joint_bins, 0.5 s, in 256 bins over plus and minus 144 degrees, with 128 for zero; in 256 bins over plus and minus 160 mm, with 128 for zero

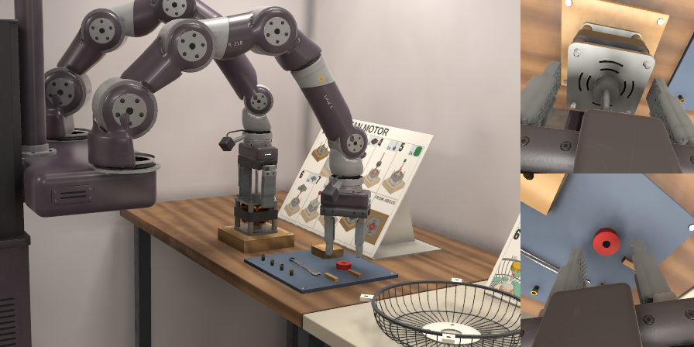R joints 10 45 23 81 -1 31 -55, 499 -271 40, 0 -1 -100, 71 -71 1, 50. L joints -27 34 23 88 0 35 27, 442 -2 99, 0 0 -100, 0 -100 0, 94. Torso joints 722. Base. Camera -441 -1586 493, 48 86 -18, 87 -49 2

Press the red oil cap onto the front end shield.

128 131 129 126 128 126 128 27 130 120 129 135 128 129 126 255 128 128 128 128
